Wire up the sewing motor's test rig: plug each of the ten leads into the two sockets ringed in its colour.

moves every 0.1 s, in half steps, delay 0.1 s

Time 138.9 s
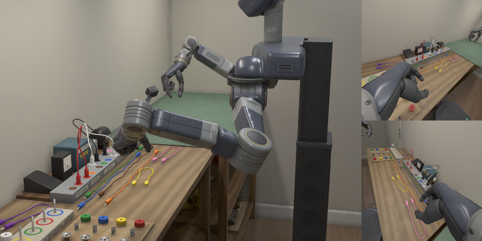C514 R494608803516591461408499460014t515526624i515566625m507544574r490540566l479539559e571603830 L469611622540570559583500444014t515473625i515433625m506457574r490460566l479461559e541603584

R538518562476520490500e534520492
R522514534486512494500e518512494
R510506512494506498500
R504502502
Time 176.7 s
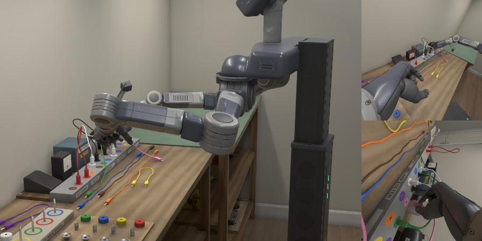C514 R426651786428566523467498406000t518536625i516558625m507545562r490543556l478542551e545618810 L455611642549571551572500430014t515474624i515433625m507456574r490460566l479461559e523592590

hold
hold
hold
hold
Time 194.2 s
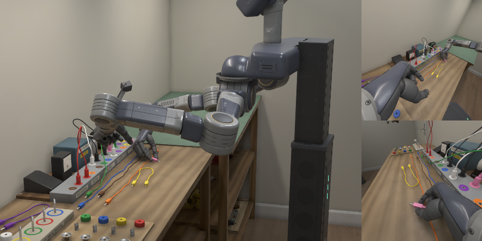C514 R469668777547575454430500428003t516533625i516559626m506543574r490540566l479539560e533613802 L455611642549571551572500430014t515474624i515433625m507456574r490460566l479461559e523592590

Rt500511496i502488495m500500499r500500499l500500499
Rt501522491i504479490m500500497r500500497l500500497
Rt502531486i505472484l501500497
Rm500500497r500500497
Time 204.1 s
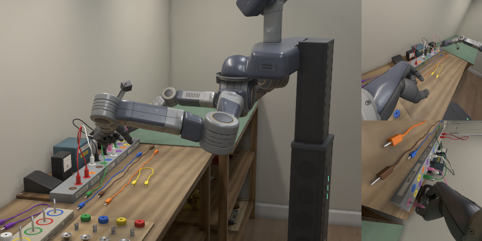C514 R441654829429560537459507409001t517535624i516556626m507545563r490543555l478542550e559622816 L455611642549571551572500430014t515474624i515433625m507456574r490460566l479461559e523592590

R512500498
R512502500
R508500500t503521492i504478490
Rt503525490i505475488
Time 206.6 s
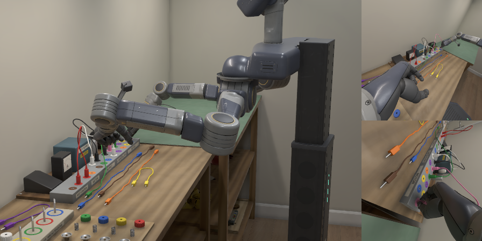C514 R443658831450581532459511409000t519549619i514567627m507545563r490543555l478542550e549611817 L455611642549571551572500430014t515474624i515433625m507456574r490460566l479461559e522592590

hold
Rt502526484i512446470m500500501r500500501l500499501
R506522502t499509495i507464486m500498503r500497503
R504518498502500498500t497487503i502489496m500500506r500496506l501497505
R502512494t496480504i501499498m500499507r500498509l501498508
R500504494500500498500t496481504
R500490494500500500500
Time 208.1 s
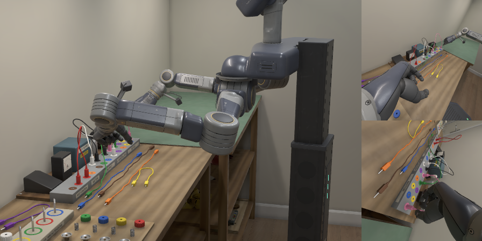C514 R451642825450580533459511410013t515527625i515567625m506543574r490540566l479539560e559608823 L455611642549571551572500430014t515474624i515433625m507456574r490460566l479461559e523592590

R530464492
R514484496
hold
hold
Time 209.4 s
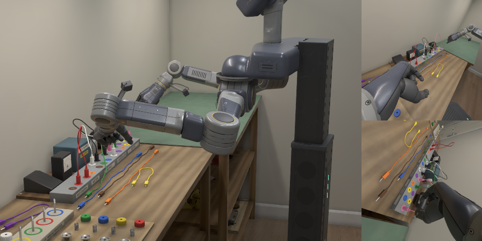C514 R456634821450581532459510409013t515527625i515567625m506543574r490540566l479539560e563606825 L456611641549571551572500431014t515474624i515433625m507456574r490460566l479461559e523592588

B502532528
B503540535
B503547540
B502552545
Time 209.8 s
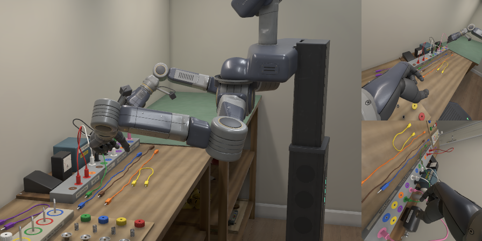C514 R440634798447581527467510406013t515527625i515567625m506543574r490540566l479539560e547606811 L455611618544571555578500437014t515474624i515433625m507456574r490460566l479461559e526592571

B502556549
B502560553
B502563555
B502565557
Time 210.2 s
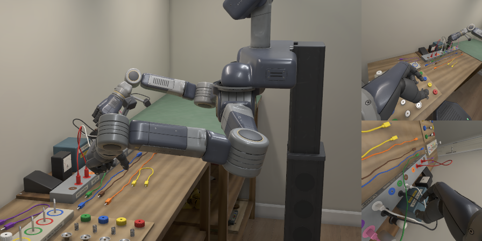C514 R417634753444581519482511402013t515527625i515567625m506543574r490540566l479539560e521606782 L458611578536571561586500449014t515474624i515433625m507456574r490460566l479461559e536592542

B502565557
B502565557
B502563556
B502561554
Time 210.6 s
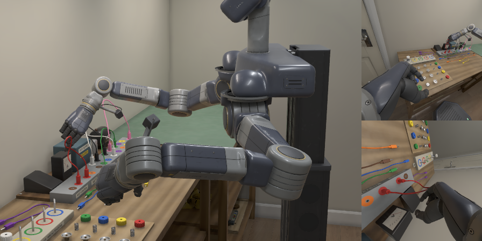C514 R399634697442581509499511401013t515527625i515567625m506543574r490540566l479539560e496606744 L470611531524571566594500465014t515474624i515433625m507456574r490460566l479461559e553592510

B502557550
B502553546
B502547541
B502540536
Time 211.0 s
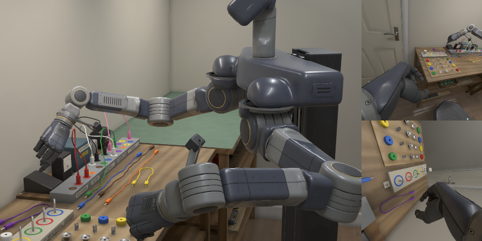C514 R391634644441581500515511402013t515527625i515567625m506543574r490540566l479539560e479606706 L488611492513571569598500481014t515474624i515433625m507456574r490460566l479461559e573592485

B502533530
B502526523
B502518516
B501510509
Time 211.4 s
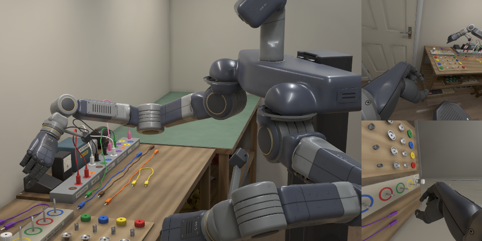C514 R390634615441581495523511403013t515527625i515567625m506543574r490540566l479539560e472606683 L500611472507571570599500489014t515474624i515433625m507456574r490460566l479461559e586592471

hold
hold
hold
hold
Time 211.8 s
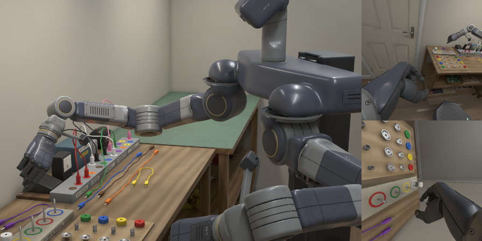C514 R390634608441581494525511404013t515527625i515567625m506543574r490540566l479539560e471606679 L503611467506571570600500492014t515474624i515433625m507456574r490460566l479461559e589592469

hold
hold
hold
hold
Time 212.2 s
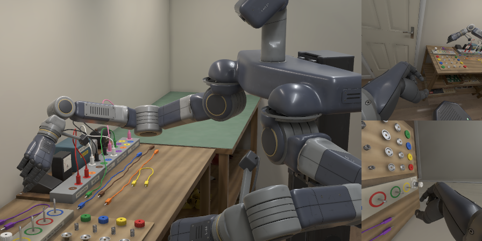C514 R390634608441581493526511404013t515527625i515567625m506543574r490540566l479539560e471606679 L503611467506571570600500491014t515474624i515433625m507456574r490460566l479461559e588592469

hold
R502498502500502500500 L502498506500502500500
R500498500500506498500 L502498512502506502500
R498498502500514492500 L502500536506514504500
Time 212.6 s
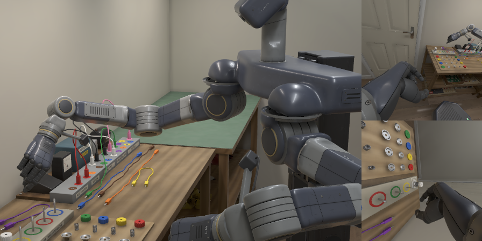C514 R390634608441581494525511404013t515527625i515567625m506543574r490540566l479539560e471606679 L503611467506571570600500491014t515474624i515433625m507456574r490460566l479461559e588592469

R496498502502526486500 L502500566510524506500
R492496504500538480500 L502500600512532508500e492526502
R488498506498544476500 L504500624514536508500e494528504
R486500510498546476500 L504500632516536508500e488534504
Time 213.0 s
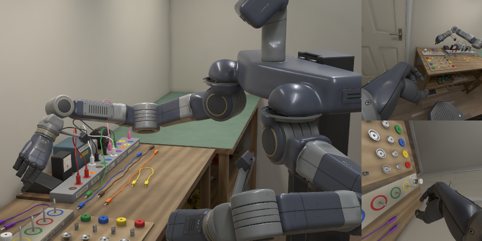C514 R389634609450586505507510401013t515527625i515567625m506543574r490540566l479539560e469603677 L504611481515567573597506474014t515474624i515433625m507456574r490460566l479461559e587597470

R484502512496548476500 L504500630516536506500e476534500
R482502512492548476500 L504500610514534504500e468530496
R480504514490548476500 L502498582514528504500e464524494
R478504516488548478500 L500500546510518502500
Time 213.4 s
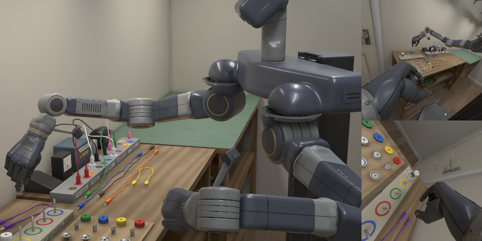C514 R386635611471594516473508404013t515527625i515567625m506543574r490540566l479539560e466598674 L505611508533559573586514450014t515474624i515433625m507456574r490460566l479461559e583604470

R478506518488546478500 L502500520504508500500
R478508520486546480500
R478508520484546482500e494494488
R478510522482548484500e496496492
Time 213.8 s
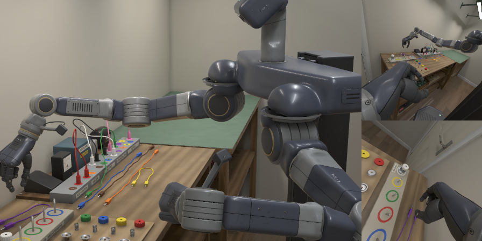C514 R382636615493599513442507419013t515527625i515567625m506543574r490540566l479539560e463597670 L505611515539556573581517444014t515474624i515433625m507456574r490460566l479461559e580606469

R476512522480548484500e496502490
R476516522478546486500e500508494
R478516524478546488500
R480516526476546492500
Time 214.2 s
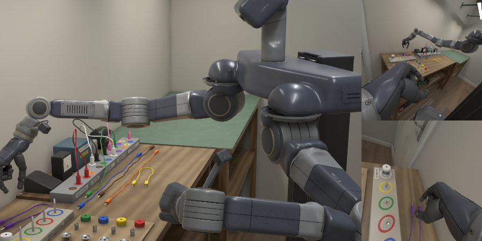C514 R377639619508600497418505444013t515527625i515567625m506543574r490540566l479539560e463597669 L505611514539556573581517444014t515474624i515433625m507456574r490460566l479461559e580606469

R482518524476546494500
R482520522476546494500
R482520522476546496500
R486522520474546500500
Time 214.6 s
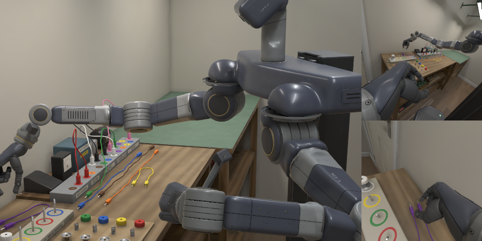C514 R372644623510596476403504475013t515527625i515567625m506543574r490540566l479539560e465601670 L505611515539556573581517444014t515474624i515433625m507456574r490460566l479461559e580606469

R488524518474546502500e520526520
R490524518474546502500
R492526516476546504500
R494530514476546508500
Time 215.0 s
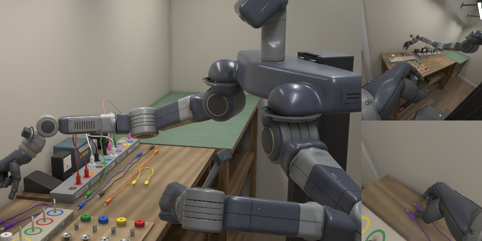C514 R368649626497590456401502510013t515527625i515567625m506543574r490540566l479539560e469608675 L505611515539556573581517444014t515474624i515433625m507456574r490460566l479461559e580606469

R496530510476544510500
R500534508480538508500
R502538504486528508500
R502538502492518506500
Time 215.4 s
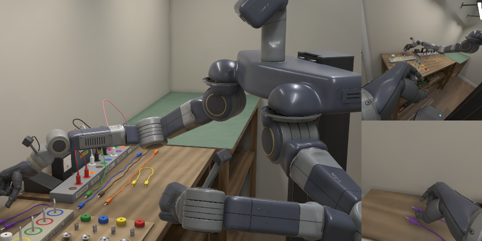C514 R366656628476580445409501541013t515527625i515567625m506543574r490540566l479539560e475617676 L505611515539556573581517444014t515474624i515433625m507456574r490460566l479461559e580606469

R502532500496508502500
R500518500
R502508502e496496500
hold
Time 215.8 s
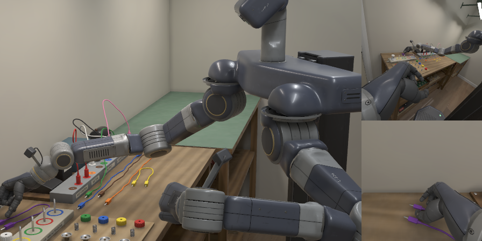C514 R365662628470577444412500548013t515527625i515567625m506543574r490540566l479539560e477622674 L505611514539556573581517444014t515474624i515433625m507456574r490460566l479461559e580606469

R502498502
hold
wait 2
R500500500
R498504500498502502500t501501500i500501500
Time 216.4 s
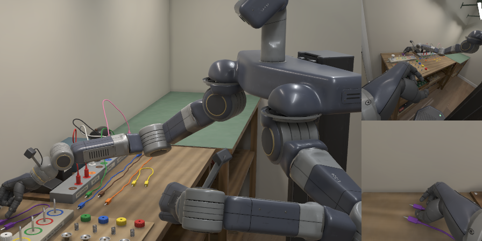C514 R365663628470577444412500548013t515527625i515567625m506543574r490540566l479539560e477621675 L505611514539556573581517444014t515474624i515433625m507456574r490460566l479461559e580606469

R494512498t501506498i501496499r500500499l500500499
R492520496496502502500t500502500i499498500l499500500
R494520496t500508498i500493499l500500499
R500520500t501516495i502485495m500500497r500500497l500500498
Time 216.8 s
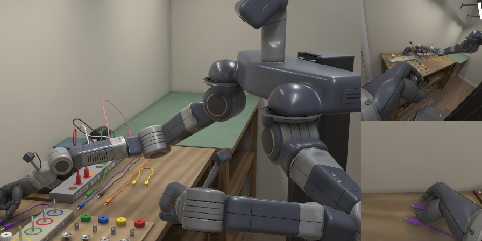C514 R364666628468576443413500549009t515530624i515565625m506543574r490540566l478539559e477622673 L505611514539556573581517444014t515474624i515433625m507456574r490460566l479461559e580606469

R502512502t500498501i500500501m500500501r500500501l501500500
R502504500i499505502r500500501
R502504500t499491502i498507502
Rl500500501
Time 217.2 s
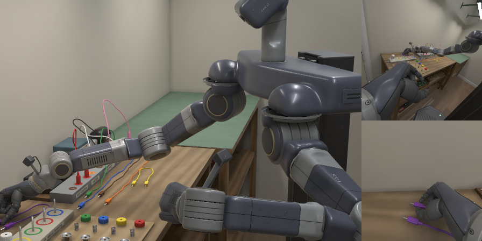C514 R363668628468576443413500549005t516533624i516563625m506543574r490540566l479539559e477623672 L505611514539556573581517444014t515474624i515433625m507456574r490460566l479461559e580606469

Rt499495501
Rt499503500i500497500
Rt499505500i500496500
Rt499506500
Rt499505500i501495500
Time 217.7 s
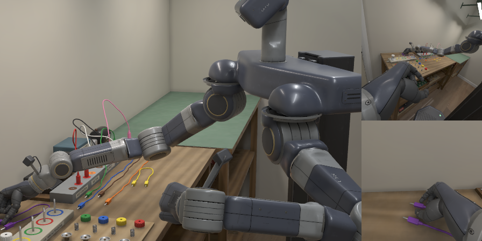C514 R363668628468576443413500549008t516530625i515563625m506543575r490540566l479539560e477623672 L505611514539556573581517444014t515474624i515433625m507456574r490460566l479461559e580606469

Rt499505500i501495500
Rt499506499i501495500
Rt499502499i500499499
Rt500512496i502489496m500500498r500500499l500500499
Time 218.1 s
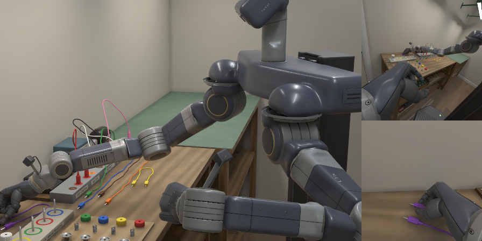C514 R363668627468576443413500549002t517534625i516559626m506543575r490540566l479539560e477623672 L505611514539556573581517444014t515474624i515433625m507456574r490460566l479461559e580606469

Rt501523491i504478491m500500497r500500497l500500497
Rt502530486i505472486m500500497l501500497
Rm500500497r500500497
Rt502529487m500500497r500500497l501501498
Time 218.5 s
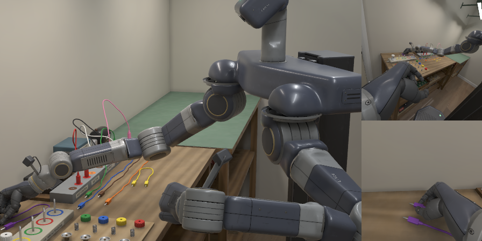C514 R363668627468576443413500549000t517536624i516557625m506543572r490540564l479539558e476623671 L505611514539556573581517444014t515474624i515433625m507456574r490460566l479461559e580606469

Rm500500497l500500498
Rm500500497r500500497l500500498
Rm500500497r500500497l500500498
hold
Rm500500497r500501498l500501498
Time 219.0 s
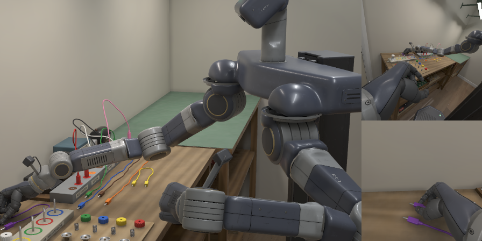C514 R363668628468576443413500549000t517536624i516557625m506544567r490540559l479540554e477623671 L505611514539556573581517444014t515474624i515433625m507456574r490460566l479461559e580606469

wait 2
Rm500501498r499501498l500501499
Re504516486
Re510528476
Rt501526489i504475488m500501499r500502499l500501499e510528474
